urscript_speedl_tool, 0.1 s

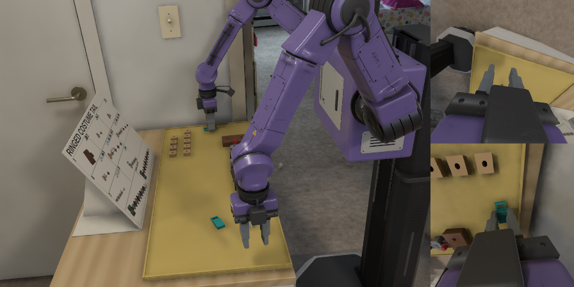R -71 688 1416, 0 100 0, -16 0 99, 21. L 41 639 704, 0 100 0, -99 0 -17, 35. Base. Camera 1500, -4 48 88, 100 8 0

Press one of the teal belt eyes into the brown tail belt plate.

speedl(in_tool([-0.010, -0.011, -0.114, 0.00, 0.01, 0.09]), a=5) # right
rq_move(231) # right
speedl(in_tool([-0.060, 0.036, 0.011, 0.00, 0.00, 1.16]), a=5) # left
rq_move(161) # left
set_base([0.000, 0.000, 0.00])
